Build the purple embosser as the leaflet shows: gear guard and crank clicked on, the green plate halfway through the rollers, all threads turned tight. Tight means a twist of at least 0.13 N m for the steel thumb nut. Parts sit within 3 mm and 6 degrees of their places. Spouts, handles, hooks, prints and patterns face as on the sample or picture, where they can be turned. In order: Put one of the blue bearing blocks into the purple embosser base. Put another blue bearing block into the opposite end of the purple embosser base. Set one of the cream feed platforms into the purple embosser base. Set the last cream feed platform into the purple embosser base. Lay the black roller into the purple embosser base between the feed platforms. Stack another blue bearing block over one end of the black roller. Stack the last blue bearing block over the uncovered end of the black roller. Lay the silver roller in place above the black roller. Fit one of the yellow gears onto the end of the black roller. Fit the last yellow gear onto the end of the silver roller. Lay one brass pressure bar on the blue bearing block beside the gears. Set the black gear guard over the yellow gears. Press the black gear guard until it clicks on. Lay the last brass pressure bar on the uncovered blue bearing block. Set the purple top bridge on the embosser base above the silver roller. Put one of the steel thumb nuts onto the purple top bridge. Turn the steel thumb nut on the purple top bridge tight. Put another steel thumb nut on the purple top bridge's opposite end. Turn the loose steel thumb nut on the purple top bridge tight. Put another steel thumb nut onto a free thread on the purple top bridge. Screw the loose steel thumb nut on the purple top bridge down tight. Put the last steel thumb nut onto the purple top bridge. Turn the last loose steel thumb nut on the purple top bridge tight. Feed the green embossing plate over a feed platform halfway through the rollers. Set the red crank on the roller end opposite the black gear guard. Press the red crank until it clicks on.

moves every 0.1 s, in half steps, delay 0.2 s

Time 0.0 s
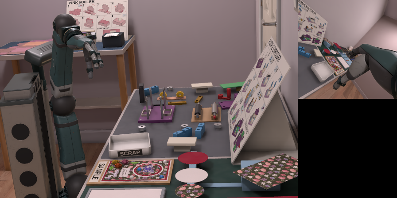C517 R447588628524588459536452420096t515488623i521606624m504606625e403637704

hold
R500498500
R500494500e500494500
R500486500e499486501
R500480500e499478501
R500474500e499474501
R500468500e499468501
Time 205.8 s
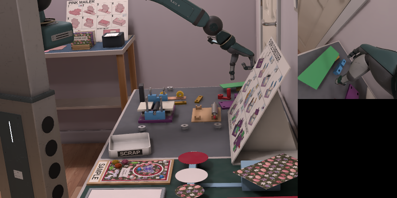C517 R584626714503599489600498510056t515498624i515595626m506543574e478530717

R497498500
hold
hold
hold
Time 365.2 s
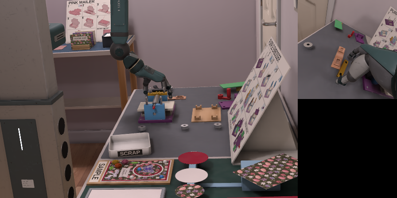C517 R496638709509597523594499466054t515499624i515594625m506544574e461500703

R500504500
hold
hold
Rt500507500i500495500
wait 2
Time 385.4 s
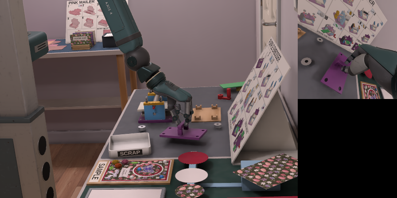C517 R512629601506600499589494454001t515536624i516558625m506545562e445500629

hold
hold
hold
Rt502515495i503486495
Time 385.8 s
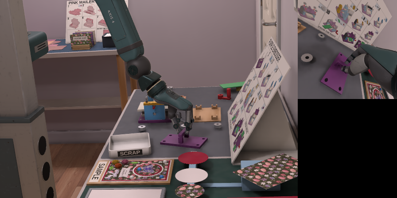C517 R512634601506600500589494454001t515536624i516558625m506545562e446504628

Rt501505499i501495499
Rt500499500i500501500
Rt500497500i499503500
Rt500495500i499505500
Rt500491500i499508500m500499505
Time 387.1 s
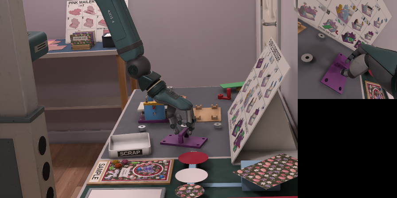C517 R512634601506600500589494454014t515526624i515568625m506544571e446504628

R499460501m500500502
R500464500
R501474499
hold
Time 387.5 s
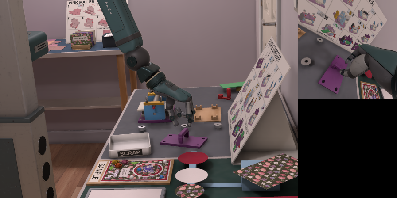C517 R511626601506600499589494454014t515526624i515568625m507543573e444498629

R500496500
hold
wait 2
B496500500
B489500501
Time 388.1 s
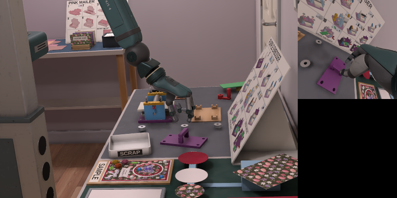C517 R512624601506600499589494454014t515526624i515568625m507543574e443496630

B481500502
B474500503
B466500504
B459500505
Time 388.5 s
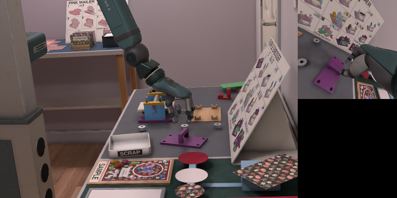C517 R511624597506600499589494454014t515526624i515568625m507543574e442496626

B453500506
B448500507
B442499507
B438499507
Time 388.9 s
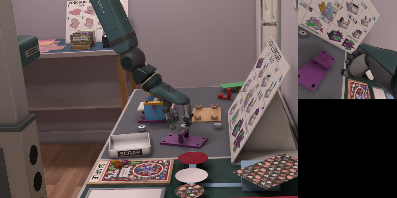C517 R508624580506600500589494455014t515526624i515568625m507543574e438496604

B434500506
B432500506
B430499508
B428499509
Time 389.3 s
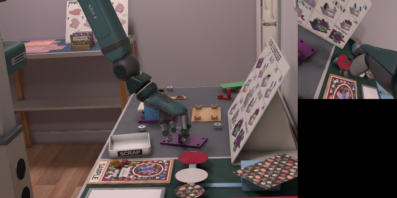C517 R504624559506600500590494457014t515526624i515568625m507543574e435496585

B428499507
B429499507
B430499507
B433500506
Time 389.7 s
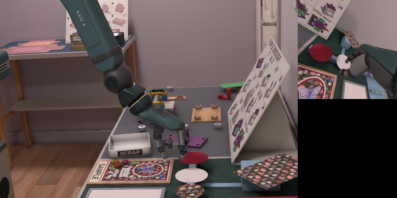C517 R500624532506600500591494459014t515526624i515568625m507543574e430496557

B437500506
B441500507
R499500501 B445500507
B450500506
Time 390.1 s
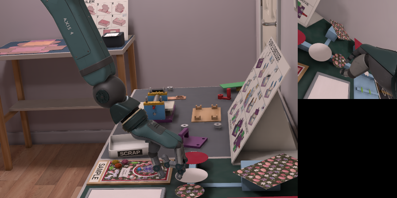C517 R497624506506600500592494461014t515526624i515568625m507543574e427496529

B456500505
B463500504
B470500504
B477500503
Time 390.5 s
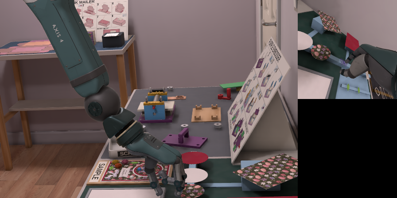C517 R495624485506600500593494463014t515526624i515568625m507543574e424496505

B485500502
B493500501
hold
hold
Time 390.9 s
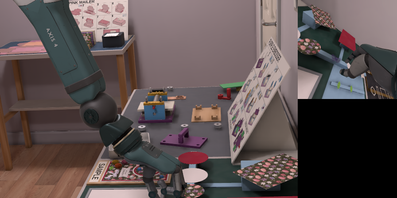C517 R494624477506600500593494464014t515526624i515568625m507543574e423496498

hold
hold
R505500515500496500500t500492500i500508500
R509500534499494499500t500480500i500520500
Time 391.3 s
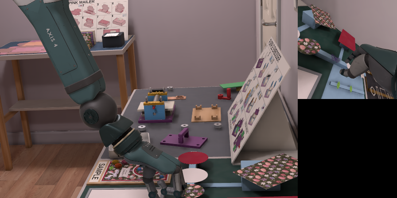C517 R494624477506600500593494464014t515526624i515568625m507543574e423496498

R517500558498488496500t500480500i500519500
R525500579498484496500
R529500591498482493500
R531502598498480493500
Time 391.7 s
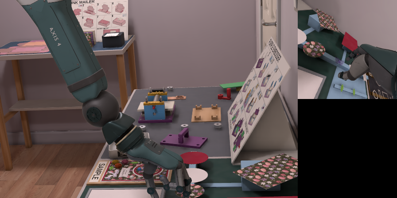C517 R497624484508600500595493468037t515511625i515584626m507543574e425496502

R531502601498480493500
R532500602500480494500
R531500601500482494500
R531500601501482493500
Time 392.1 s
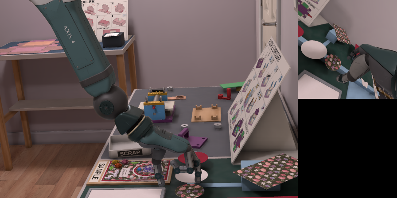C517 R504624507513599500598487484045t515505624i515588625m507543574e428498514

R531500601500482492500
R531500601500482492500
R530502602500482494500
R530502602500482494500
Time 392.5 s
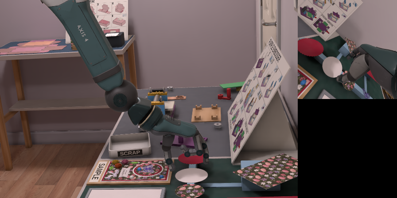C517 R510624525517599501598483496045t515505624i515588625m507543574e430500522

R530500600501484493500
R530500600501484493500
R530500600501484493500
R530500600501484493500
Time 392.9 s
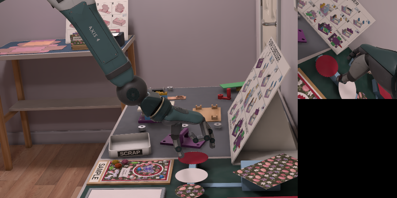C517 R518625549522598504597478511045t515505624i515588625m507543574e432507535

R530500600501486493500
R530500600503486491500
R530502600501486493500
R530502600501486493500
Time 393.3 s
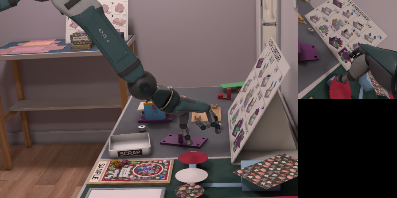C517 R525625571526596507594473522045t515505624i515588625m507543574e432514544

R530500600501486493500
R529500597503488491500
R528500593504490493500
R525500584503490494500
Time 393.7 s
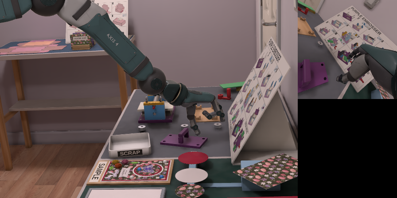C517 R531625589529595510590469530045t515505624i515588625m507543574e432522551

R519500565501492496500
R511500541501496496500
R505500518
R500500506
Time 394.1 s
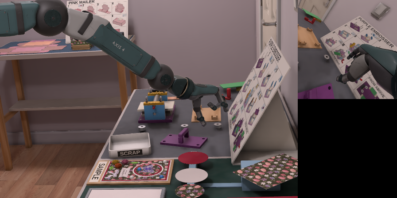C517 R537625607531594514587466536045t515505624i515588625m507544574e430535557

R499500501500500500500
hold
hold
hold
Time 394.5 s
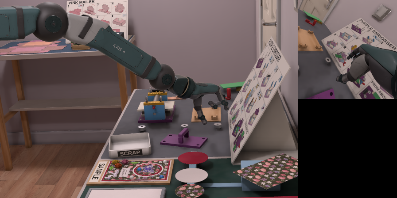C517 R538625609532594515586465537045t515505624i515588625m507544574e430538558

hold
R501518499
R503536500
R501548501
R500550500
R498536490
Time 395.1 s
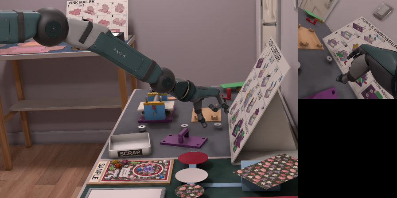C517 R538630609532594515586465537045t515505624i515588625m507544574e429546558

R498514476499502499500
R496502466500504500500
R496500460500506500500
R496500460500506500500
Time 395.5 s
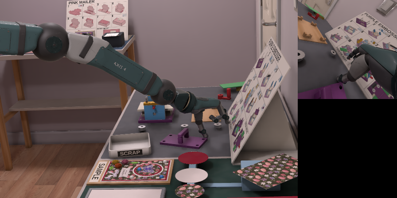C517 R538636606533594514586465536045t515505624i515588625m507543574e430547556

R495500459500506500500
R492500459
R489500459500504500500
R489500459500504500500
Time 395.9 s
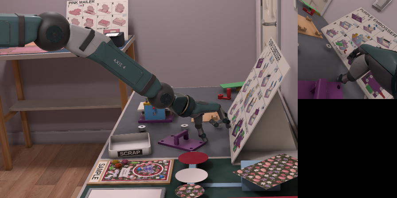C517 R537636598533593513588464533045t515505625i515588625m507543574e431542554

R486500462500504500500
R486500468500504500500
R489496473
R497484486
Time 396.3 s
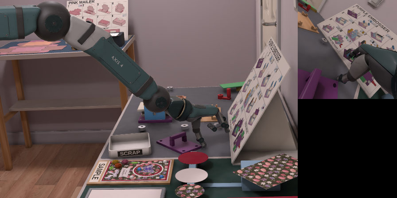C517 R534636590534593512588464530045t515506625i515588625m507543574e433536551

R503468497
R504452501
R499446501499498501500
R485460505493496504500
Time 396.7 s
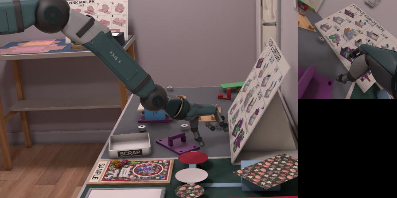C517 R533632587534593511589464529045t515505625i515588625m507543574e433528550

R472482509487490507500
R459496514479484510500
R447502516476480513500
R441504519475478515500
